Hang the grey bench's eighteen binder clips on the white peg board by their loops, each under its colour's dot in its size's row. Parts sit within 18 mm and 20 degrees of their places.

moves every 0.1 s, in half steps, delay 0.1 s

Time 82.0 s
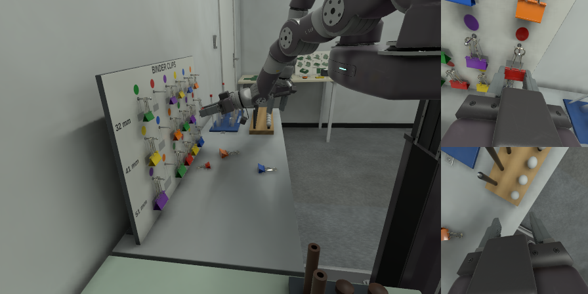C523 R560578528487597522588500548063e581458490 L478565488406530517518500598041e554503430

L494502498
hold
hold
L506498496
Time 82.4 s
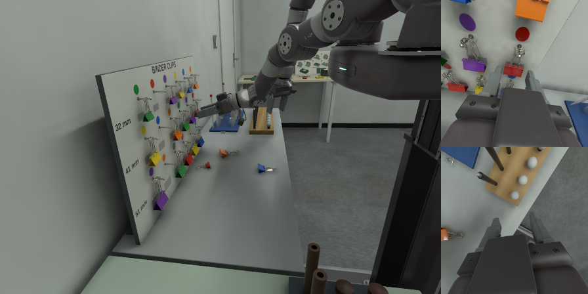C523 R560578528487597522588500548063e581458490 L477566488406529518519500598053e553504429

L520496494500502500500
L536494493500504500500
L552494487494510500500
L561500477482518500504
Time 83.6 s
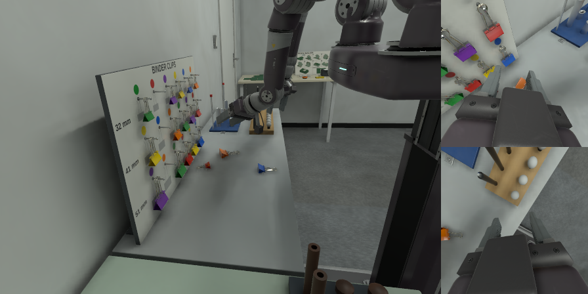C523 R560578528487597522588500548063e581458490 L504575476444560557583537543057e544472425

L551530459460574487500
L549528457460574493500
L547528453458574497500
L545528451460570503500
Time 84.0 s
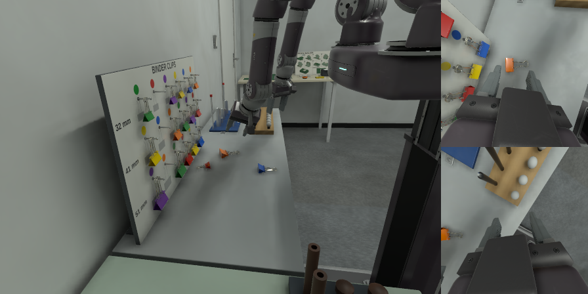C523 R560578528487597522588500548063e581458490 L514581467481580557593534483057e537467419

L543528451460570509500
L541528449458570513500
L537526449458568519500
L535524449459568525500
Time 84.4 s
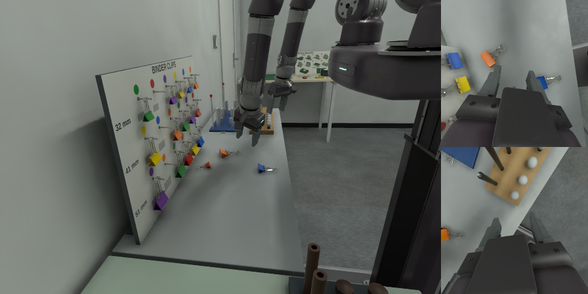C523 R560578528487597522588500548063e581458490 L523587457499594535568526431057e538467421

L535524451461566529500
L535524451461568529500
L533522453465566529500
L529520457471560525500
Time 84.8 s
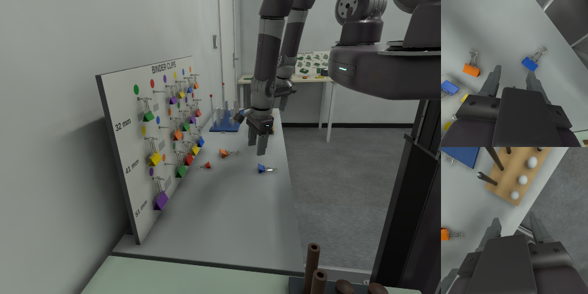C523 R561578528487597522588500548063e581458490 L530593447490599509521511403057e547469426

L521512468482544518500
L514508478490528512500
L506502488496514506500
hold
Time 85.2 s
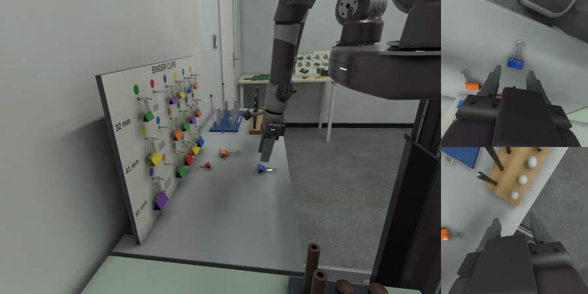C523 R561578528487597522588500548063e581458490 L534596442479598502491500400057e552471426

hold
L502500498500500500500
hold
hold
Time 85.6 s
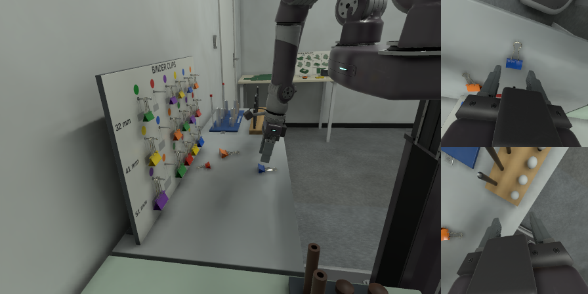C523 R560578528487597522588500548063e581458490 L534596442479598502490500400057e552471427

hold
L498516500500498500500
L494534500
L492546500500498500500
L492546500
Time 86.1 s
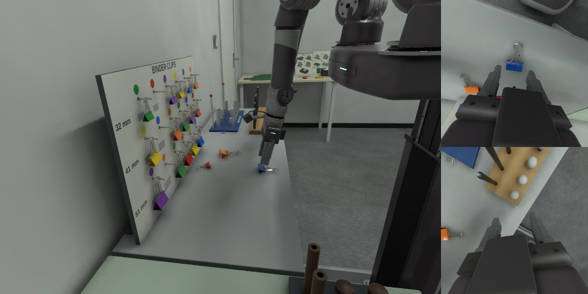C523 R561578528487597522588500548063e581458490 L533600442479598501491500400057e551477427

L494536500
L496522500502498500460
L498508498502498500460
L500502498500500500460
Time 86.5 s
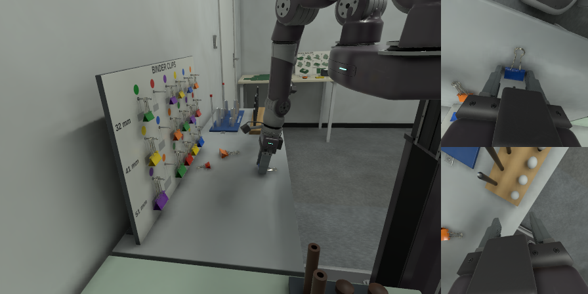C523 R560578528487597522588500548063e581458490 L531607442480598502493500400041e550483427

hold
R498498498500502500504 L502498498
R490502488494510502500 L502482498
R479506476486524506500e486506502 L500462498
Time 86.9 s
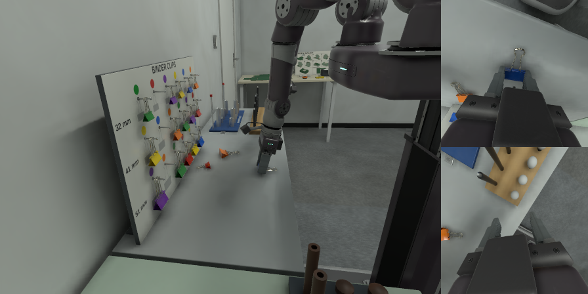C523 R560578528487597522588501547067e580458491 L532607442480598501492500400041e550482427

R459512457476546511500e478512498 L496444492502490496500e502474500
R437516441470564517500e470520491 L490436486504478492500
R424520430468572519500 L481446476510460484500
R418522426470576517500 L471460469517444476500
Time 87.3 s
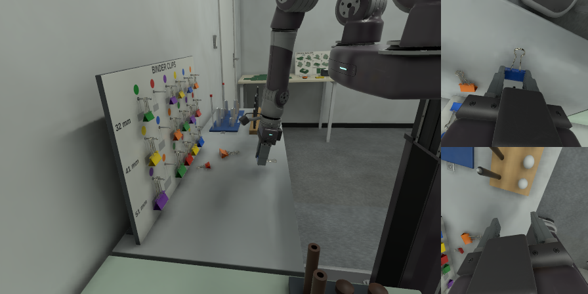C523 R550581518484598509598515511067e573461489 L530595441483599502503503400041e546470424

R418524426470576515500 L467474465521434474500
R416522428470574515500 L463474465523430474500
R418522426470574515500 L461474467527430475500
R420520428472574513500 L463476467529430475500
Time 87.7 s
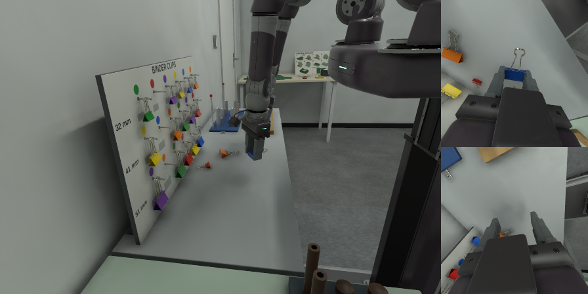C523 R531587503476597499586521453067e565467484 L522589435498599513552512415041e531463414

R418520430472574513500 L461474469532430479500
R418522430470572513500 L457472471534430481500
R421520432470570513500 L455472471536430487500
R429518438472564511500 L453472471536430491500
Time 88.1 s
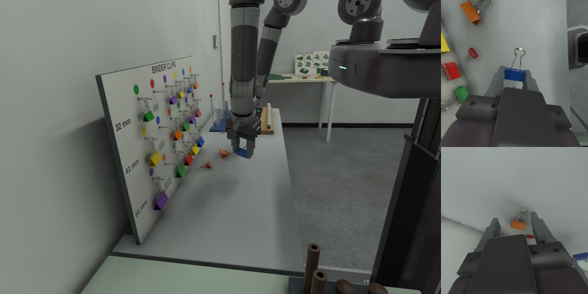C523 R511593487464593494542510410067e558475476 L511583428499592540592517464041e520461400

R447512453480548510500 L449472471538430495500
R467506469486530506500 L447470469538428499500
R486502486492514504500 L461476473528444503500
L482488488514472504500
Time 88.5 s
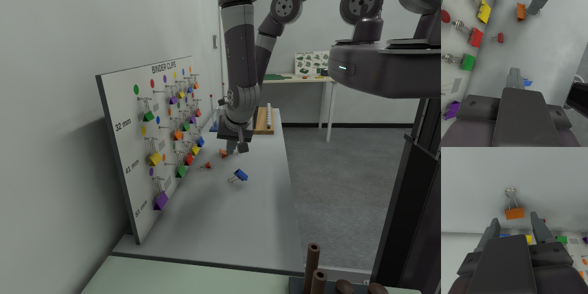C523 R503595480459591493518500402067e555479472 L501578423478580555598518512000e516462389

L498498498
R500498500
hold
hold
